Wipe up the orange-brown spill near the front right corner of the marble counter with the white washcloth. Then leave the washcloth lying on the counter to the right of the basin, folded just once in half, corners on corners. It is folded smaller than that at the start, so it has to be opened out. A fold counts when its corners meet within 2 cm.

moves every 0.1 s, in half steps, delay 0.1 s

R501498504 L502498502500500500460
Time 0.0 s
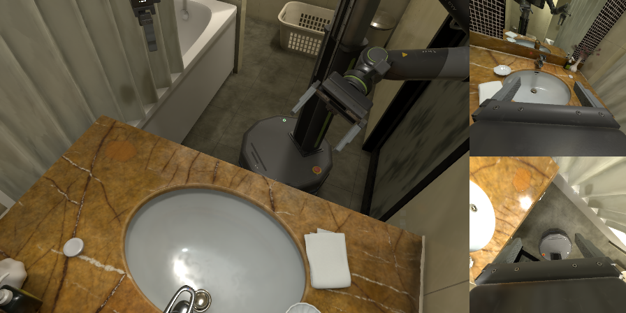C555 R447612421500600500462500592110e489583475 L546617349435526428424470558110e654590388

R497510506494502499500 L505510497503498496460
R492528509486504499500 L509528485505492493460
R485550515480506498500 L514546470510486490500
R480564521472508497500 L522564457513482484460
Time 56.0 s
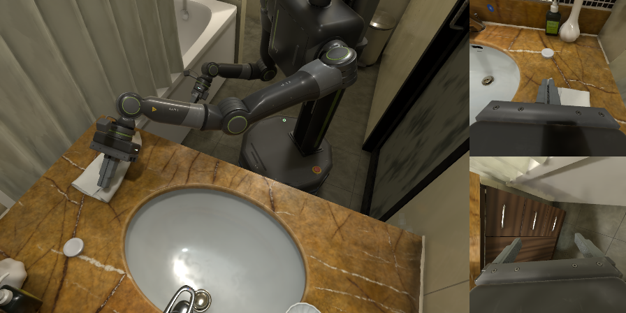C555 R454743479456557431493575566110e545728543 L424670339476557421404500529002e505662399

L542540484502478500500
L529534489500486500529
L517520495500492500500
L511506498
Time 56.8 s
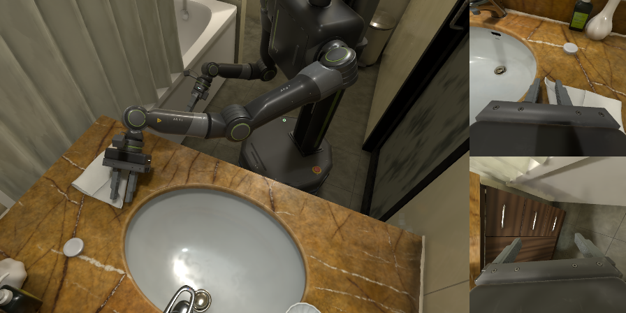C555 R454743479456557431494575566110e545728543 L432677336486558420401500517031e508667398

L521458506500502500500
L516462523500504498500
L506468554500508498500
L496476583500512500500
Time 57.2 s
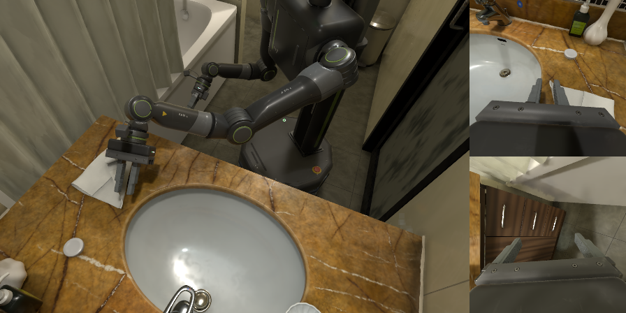C555 R454743479456557431493575566110e545728543 L435669341483558420402500521019e508669399

L494478597500512500500
L494478597500512500500
L494478597502514500500
L494478595502514498500
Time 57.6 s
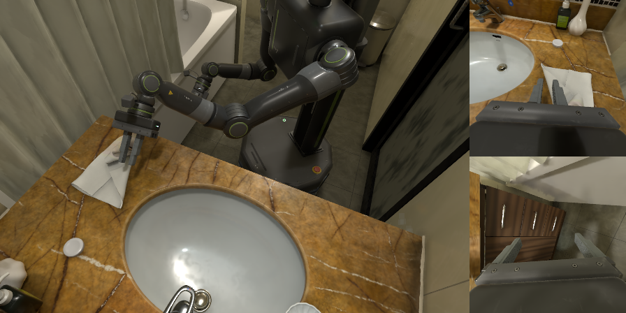C555 R454743479456557431493575566110e545728543 L433664362475558423405500531019e507674410

L493478590500512498500
L494480586500512500500
L495484568502510500500
L497488546502506500500
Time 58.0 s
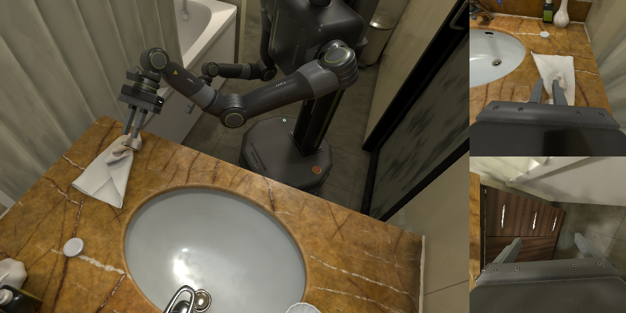C555 R454743479456557431494575566110e545728543 L432660381468559426408500539019e505675421

L499494524
hold
hold
hold
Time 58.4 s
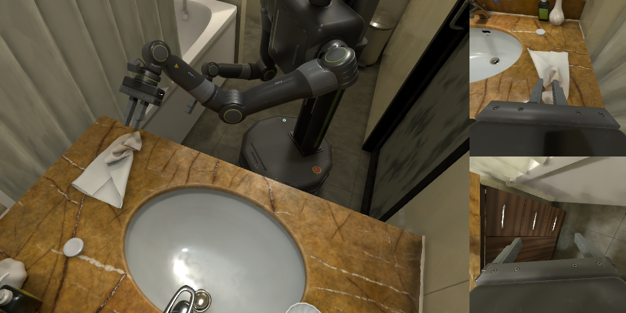C555 R454743479456557431494575566110e545728543 L431660384468559426408500540019e504674423

L482514488498502500510
L461532478498504500500
L450542474500504502500
L450542474500504502500
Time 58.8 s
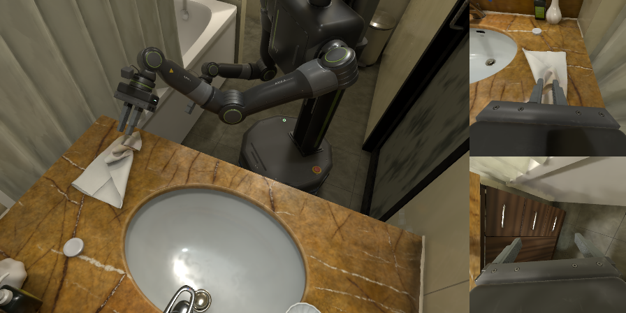C555 R454743479456557431494575566110e545728543 L424666380466559426409501542019e504673421

L463536481498504502500
L482530488
L493528495
L499528496
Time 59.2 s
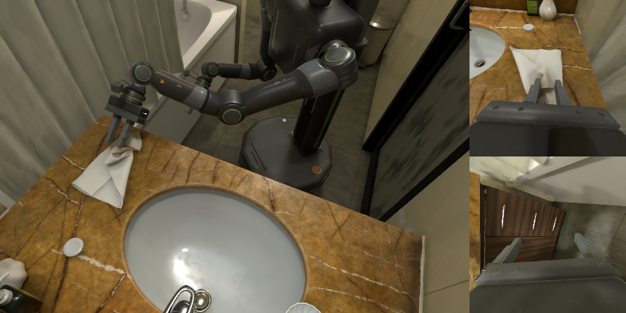C555 R454743479456557431493575566110e545728543 L418674377465558426410501543029e504672420

L500528498
L500526498
L500516498
hold
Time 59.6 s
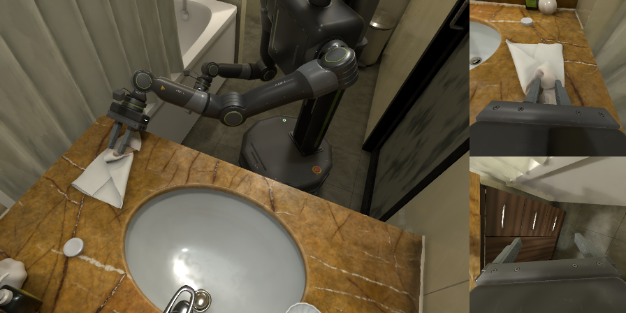C555 R454743479456557431494575566110e545728543 L417679377465558426410501543029e505674420

hold
L502500500500500500490
L502500500500500500490
L502498498502500500490
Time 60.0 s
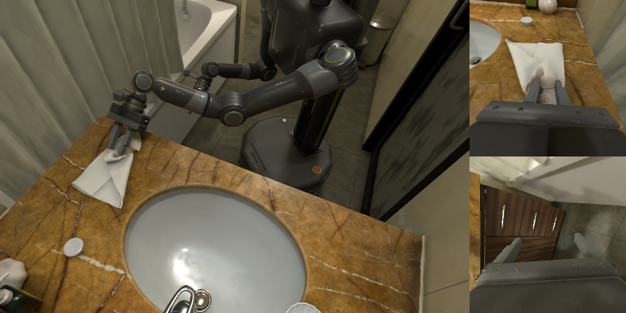C555 R454743479456557431494575566110e545728543 L417679377465558426410501543029e505674420

hold
hold
L502500500500500500490
L502500500500500502491
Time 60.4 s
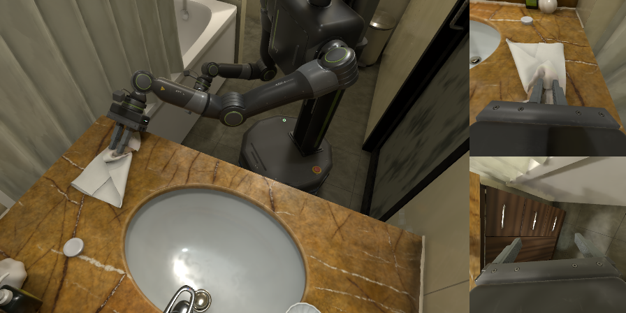C555 R454743479456557431493575566110e545728543 L418679377465558427410501543019e505674420

L502498500500500502491
L504500501500500500491
L502500500500500500495
L502500500500500500495
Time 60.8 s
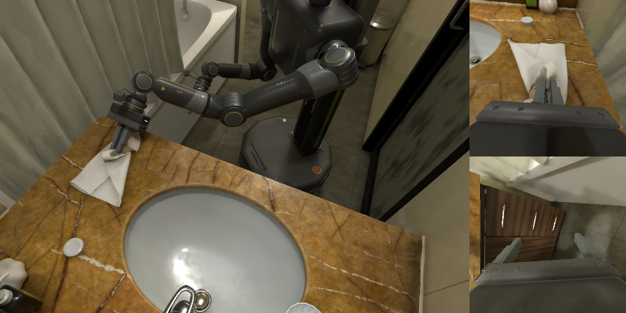C555 R454743479456557431493575566110e545728543 L418679377465558426410500543010e505674420

L502498500500500500495
L502498500500502500495
hold
hold
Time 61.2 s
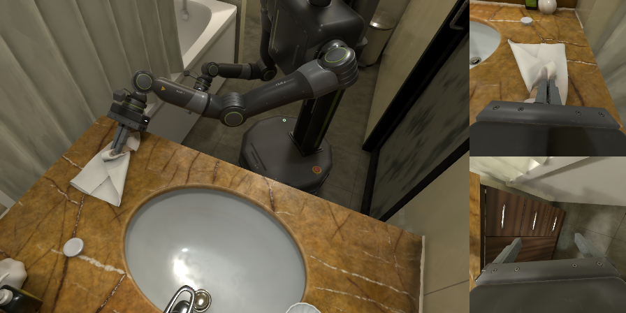C555 R454743479456557431493575566110e545728543 L418679377464558426410501544004e505675420

hold
hold
L502500498500500500490
hold
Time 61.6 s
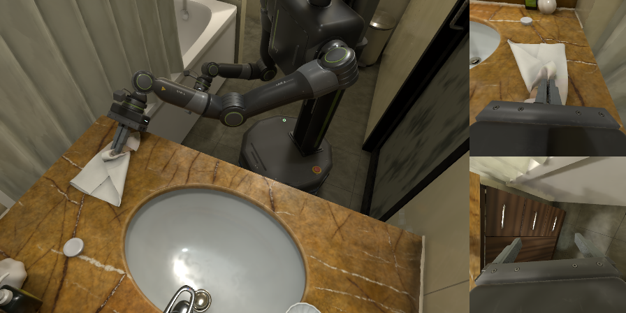C555 R454743479456557431493575566110e545728543 L418679377464558426410501544004e505675420

hold
hold
hold
hold
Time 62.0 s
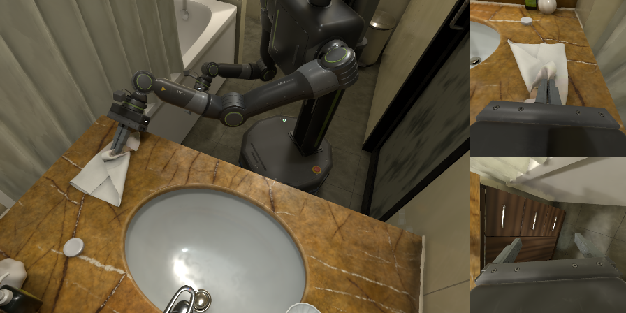C555 R454743479456557431493575566110e545728543 L418679377464558426410501544003e505675420

hold
L510478502502498500500
L520454504
L529444506
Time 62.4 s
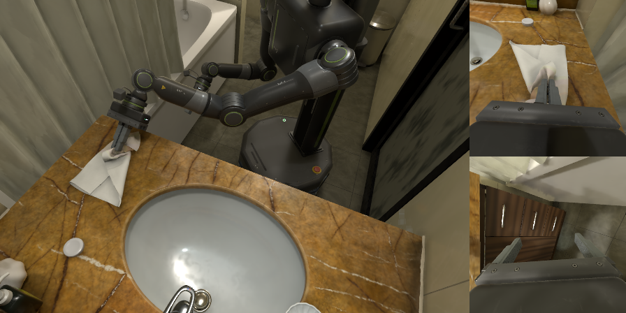C555 R454743479456557431494575566110e545728543 L419674377465558427410500543003e505674420

L535446507
L544454506500498498500
L551460508
L557472511502496500500
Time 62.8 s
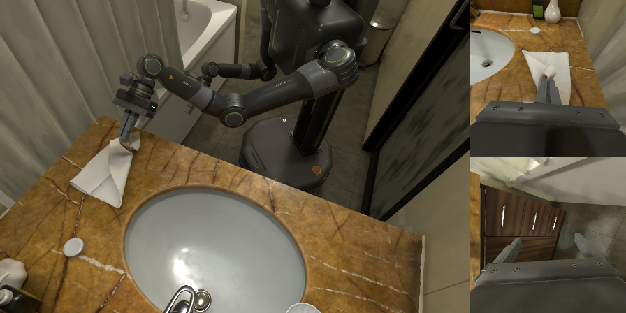C555 R454743479456557431493575566110e545728543 L428664379465559427410500543003e506676420

L561484512502496500500
L561504512500496498500
L561518512500496498500
L557528511
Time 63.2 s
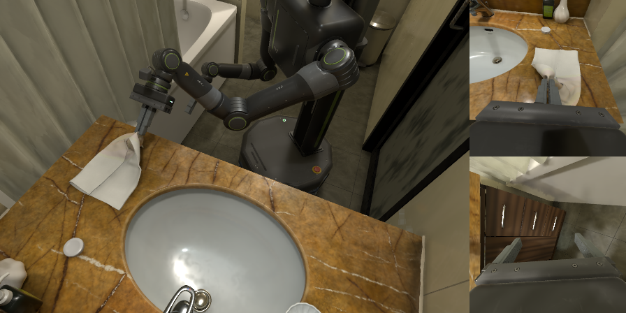C555 R454743479456557431494575566110e545728543 L441664381467560427409500541003e510684423

L555534511500496498500
L549542507
L541546508500498500500
L531544506500498500500
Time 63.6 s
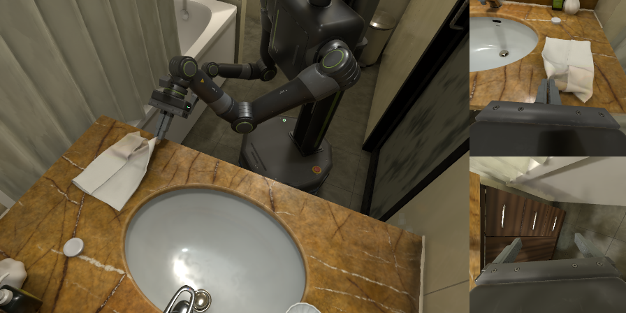C555 R454743479456557431493575566110e545728543 L451673383468560426408500540003e517695430

L524536505
L514520501
hold
hold
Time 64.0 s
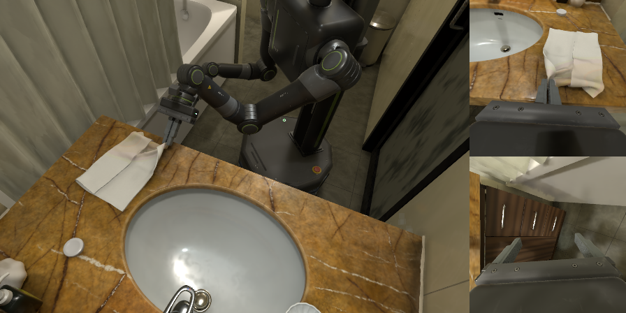C555 R454743479456557431493575566110e545728543 L455678384469560426408500539003e521699433

hold
hold
L508476502
L514456501
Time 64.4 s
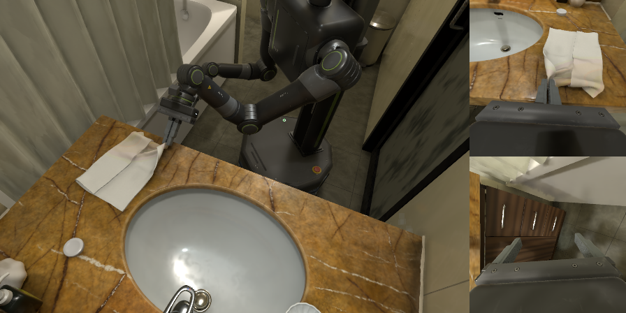C555 R454743479456557431494575566110e545728543 L455677384469560426408501539003e520698432

L521456498
L523472496
L522502492
L520530490
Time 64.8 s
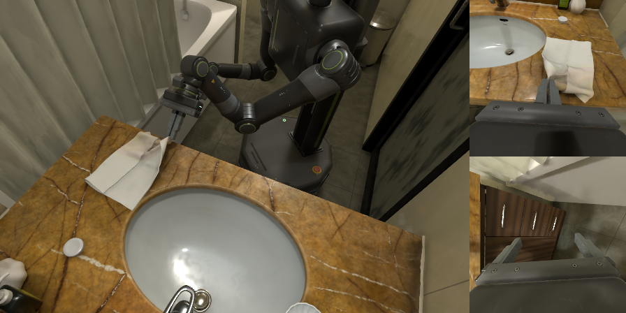C555 R454743479456557431493575566110e545728543 L459671383469560426408500539003e519697431

L520540490
L518536491500500500527
L511522494
hold
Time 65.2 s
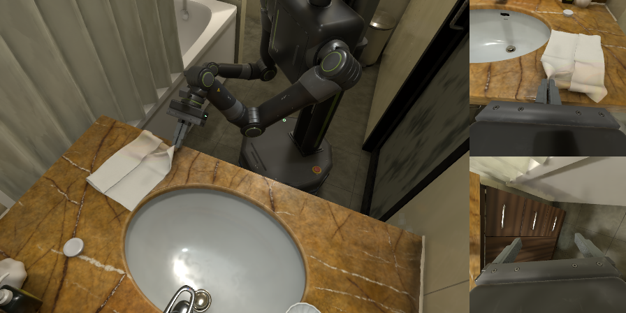C555 R454743479456557431493575566110e545728543 L462679381469560426408500539003e524702432

L504500499
L504500499
hold
L507500497
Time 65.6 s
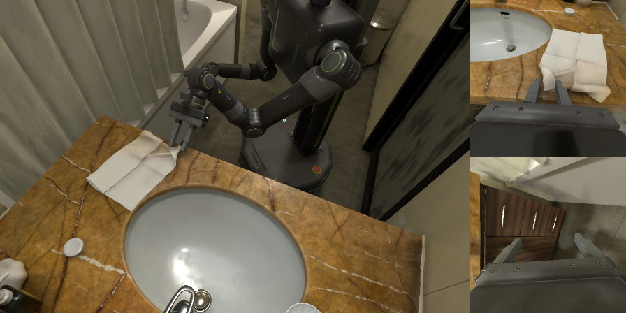C555 R454743479456557431493575566110e545728543 L463679381469560426408501539030e524703432

L516494491
L525486486
L523468488
L511452496500500500488
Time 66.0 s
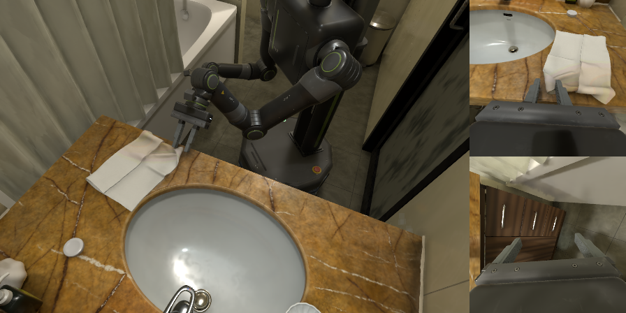C555 R454743479456557431493575566110e545728543 L466676379469560426408501539030e524702428

L490448508
L470454521500502500500
L447462535500506500500
L431468544500508500500
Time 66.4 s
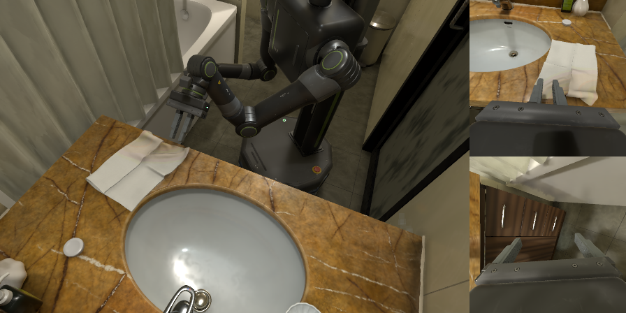C555 R454743479456557431493575566110e545728543 L460666383468560427409501541018e517694428

L426472547500508500500
L431474544500508502500
L447478535500506502500
L463484523502504500500
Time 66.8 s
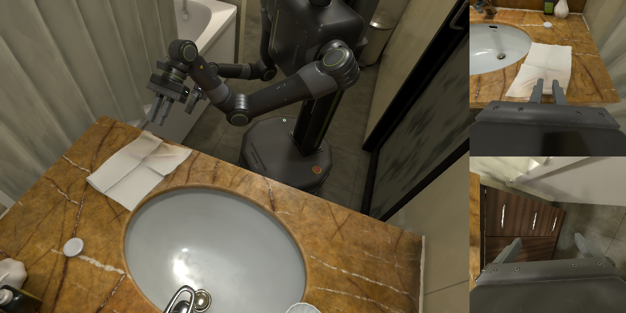C555 R454743479456557431494575566110e545728543 L445661392464560428411501545018e510685433

L482492511
L497498504500502502500
L502498500
hold
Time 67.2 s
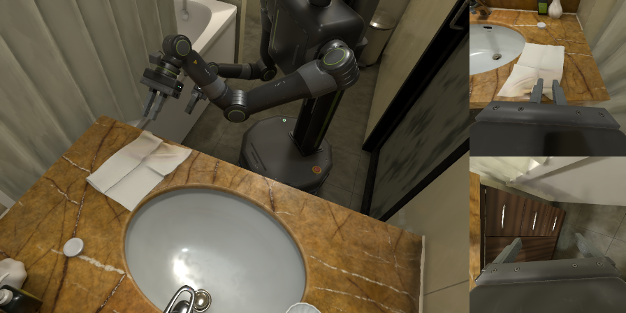C555 R454743479456557431494575566110e545728543 L442660394463560429412500547018e509683433

hold
hold
L488510477500510500528
L470520454500518500500
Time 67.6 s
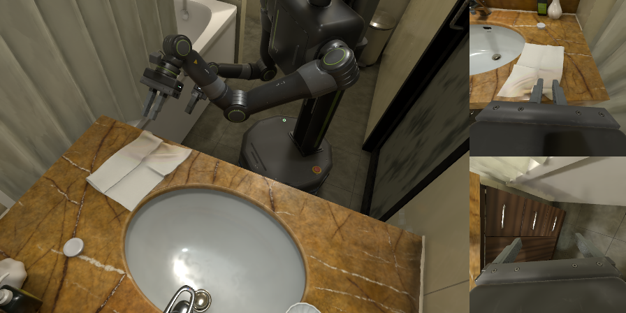C555 R454743479456557431494575566110e545728543 L441661392461560430413500549018e509684431

L458530435500526500500
L451532427498532502500
L450534423497532504500
L451532427500532502500
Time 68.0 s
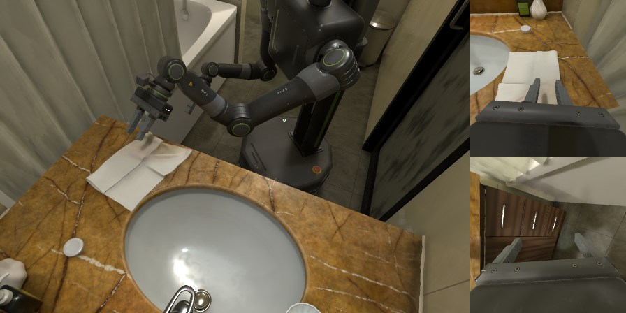C555 R454743479456557431493575566110e545728543 L430668377447559439425501566045e512686414

L462532444500526502500
L475528463500516502500
L486528479500510502500
L490528486
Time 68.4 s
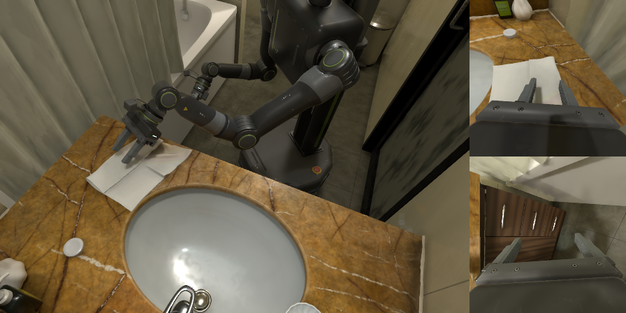C555 R454743479456557431493575566110e545728543 L423675367439558447435500576046e515686405

L494530491
L493528495
L482516499500498502500
L467502500498494502500
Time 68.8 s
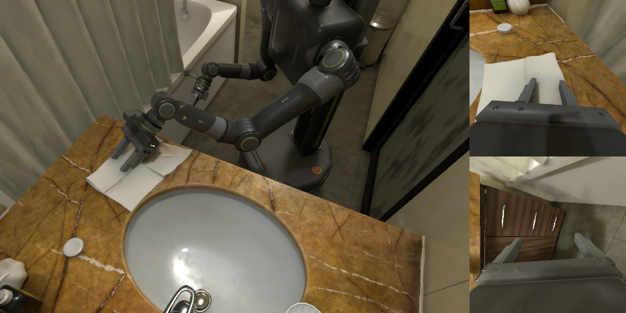C555 R454743479456557431493575566110e545728543 L420680366438558447435500576046e516687405

L459500500498492502500
R500500500 L459500500498492502500
L461500501500494502500
L459500502500494502500
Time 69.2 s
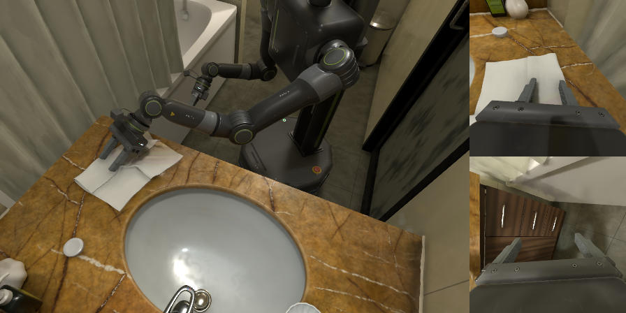C555 R454743479456557431494575566110e545728543 L411680366441556443431500572046e510679407

L457500500498492502500
L459500500498492502500
L464500499500494502500
L471498501500494502500
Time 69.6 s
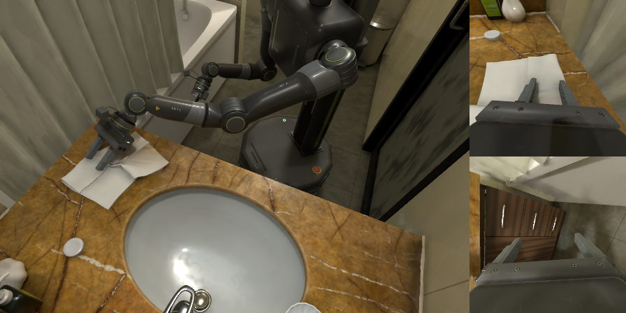C555 R454743479456557431493575566110e545728543 L402680366443555438427500568046e504667410

L487480504500496500500
L500460508500500500490
L514450511502500500490
L525452519502496500472
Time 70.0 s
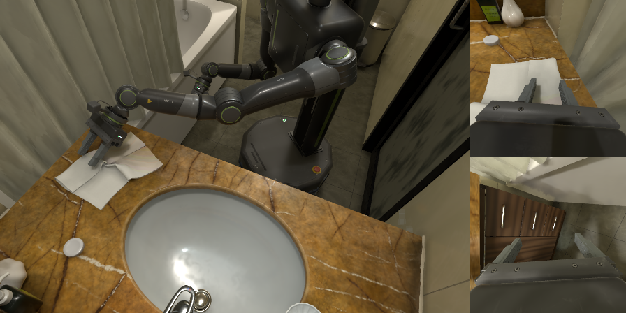C555 R454743479456557431494575566110e545728543 L401674367445555438425500567046e502662411

L540460536502490498500
L555470551502486498500
L566472560502482498500
L571474563503480496500
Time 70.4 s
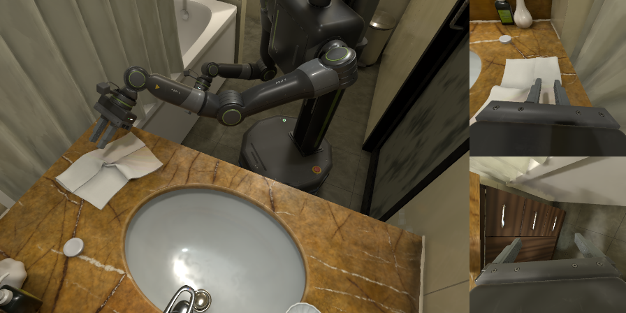C555 R454743479456557431494575566110e545728543 L411667377451557434419500559018e503669417

L570474562503480496500
L562476557502482498500
L551482544500486498500
L537488531500490498500
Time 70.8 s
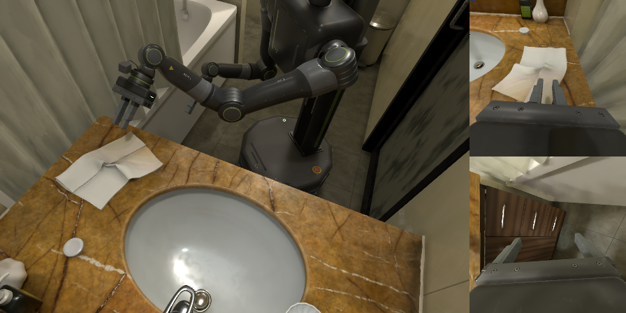C555 R454743479456557431493575566110e545728543 L424662389460558429413500549018e504674426

L521494516
hold
hold
hold
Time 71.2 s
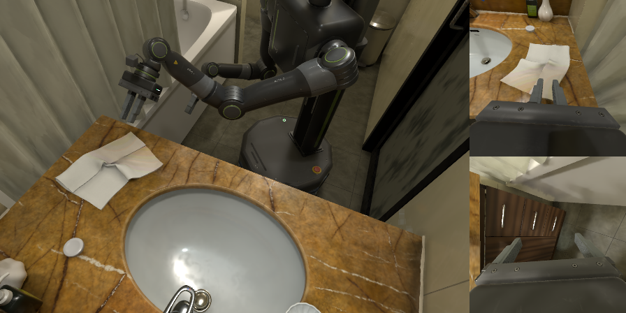C555 R454743479456557431494575566110e545728543 L427661391462559429412500547018e504675428

hold
hold
L486504475500506500500
L471510450498512502500
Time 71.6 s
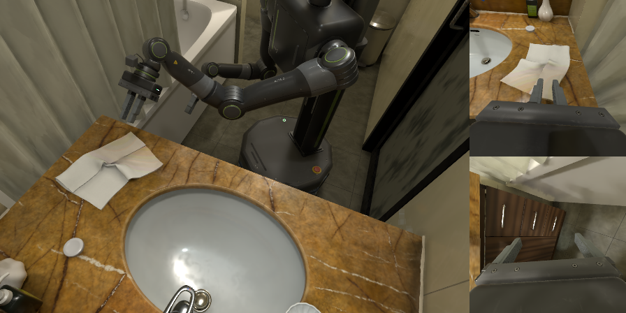C555 R454743479456557431493575566110e545728543 L425662390461559429413500549018e504674427

L461514429497516504500
L453516418497520504500
L450516413497522504500
L450516413497524504500
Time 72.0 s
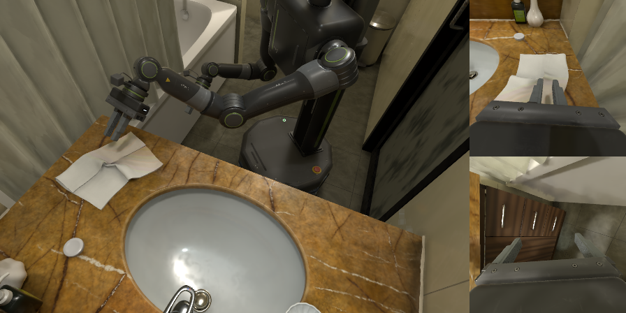C555 R454743479456557431494575566110e545728543 L415666373451557434420500560018e505672413

L450516413497524504500
L449516415495524503500
L452516423495522503500
L459516435497518504500
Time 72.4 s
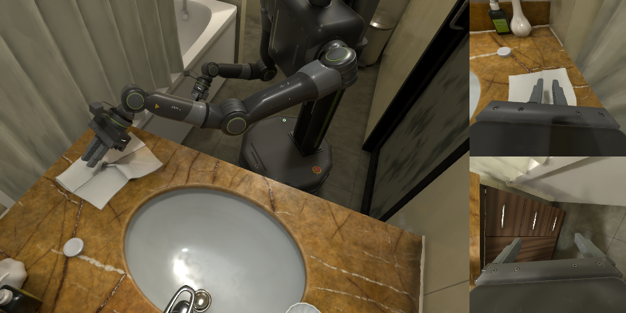C555 R454743479456557431493575566110e545728543 L403670354440554442431501572018e505662402

L476518457499512504500
L490522478499506504500
L496524491500504502500
L499526496
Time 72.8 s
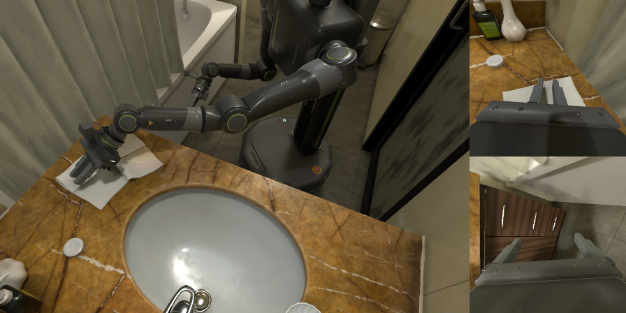C555 R454743479456557431493575566110e545728543 L399675348435553445435500576018e504657399

L502526498
L504526501
L504516503
hold
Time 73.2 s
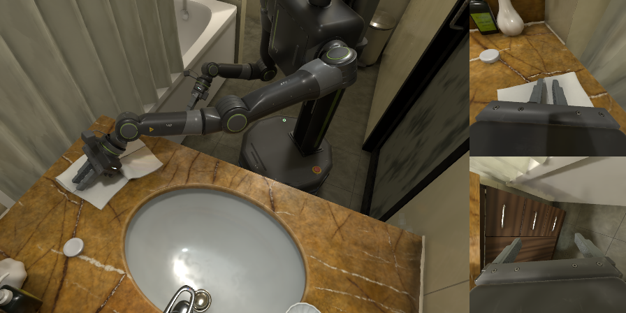C555 R454743479456557431493575566110e545728543 L399680347435553445436500577018e504658399

hold
L504500501500500500491
L504500501500500500491
L504498503500500500491
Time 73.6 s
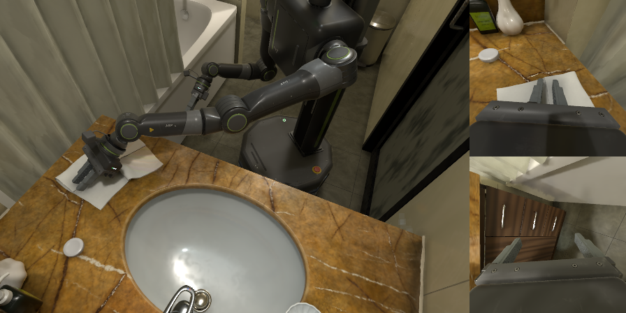C555 R454743479456557431493575566110e545728543 L399680347435552445436500577018e504657399

hold
L504498501500500500493
hold
L506500499500500500495
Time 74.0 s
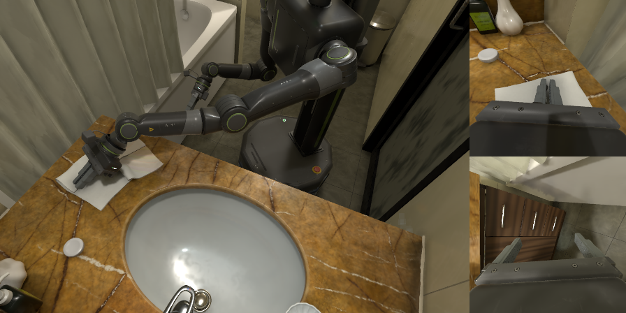C555 R454743479456557431493575566110e545728543 L398680347435552445436500577006e504657399

L506500501
hold
hold
hold
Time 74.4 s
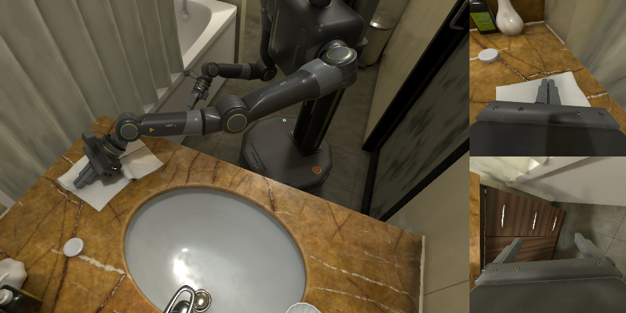C555 R454743479456557431493575566110e545728543 L398680347435552445436500577002e504658399

hold
L508478500500498500500
L511456498500496500500
L518444491500492500500
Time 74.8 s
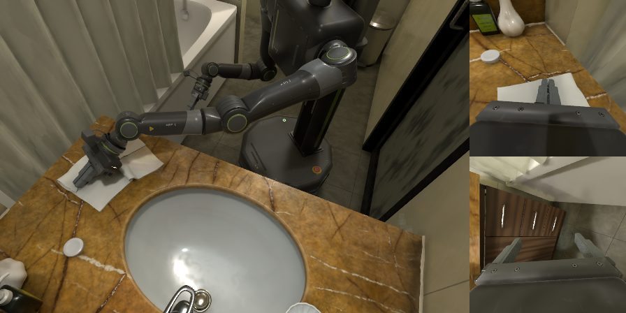C555 R454743479456557431493575566110e545728543 L399676347436552444435500576002e504657399

L529446485500488498500
L541462477502484498500
L548478471502480498500
L551498467502476498500
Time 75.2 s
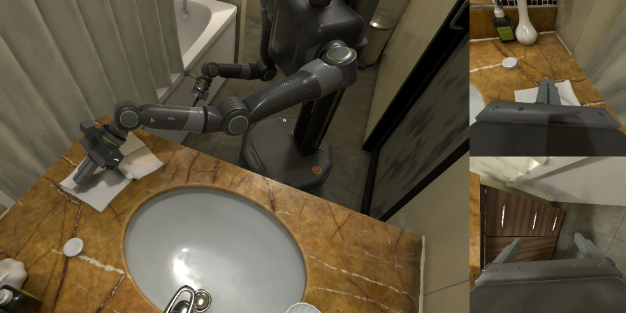C555 R454743479456557431493575566110e545728543 L407668342443554438426500568002e506659396

L550516471502476498500
L546532474502480498500
L539538477500484498500
L530536481500486498500
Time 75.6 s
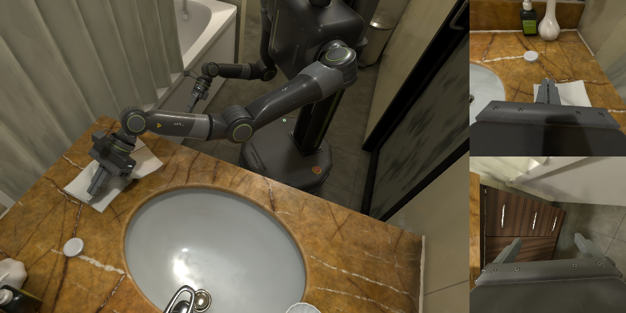C555 R454743479456557431493575566110e545728543 L416674336454556431417500556002e509665394

L525532486500488498521
L515518495
L506508499
hold
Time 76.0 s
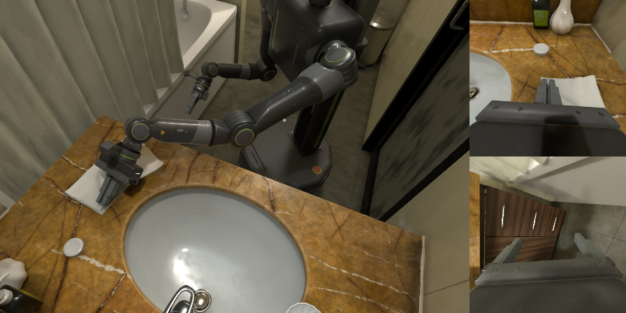C555 R454743479456557431493575566110e545728543 L419679334458556429414501551019e510668394

L502496502
L503476505
L505458505500500500495
L510448512
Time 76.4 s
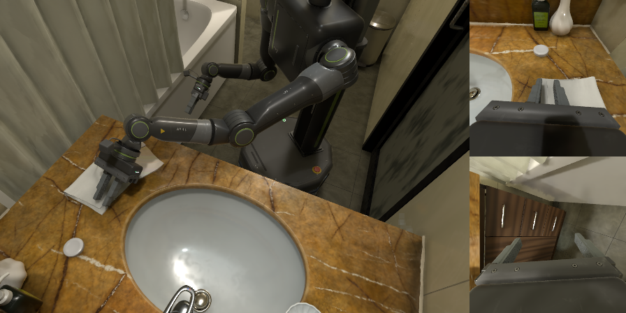C555 R454743479456557431493575566110e545728543 L419675334458556429414501551023e509666394

L516452521502502500500
L527464548502504500500
L543474573502506498500
L550480589500508498500
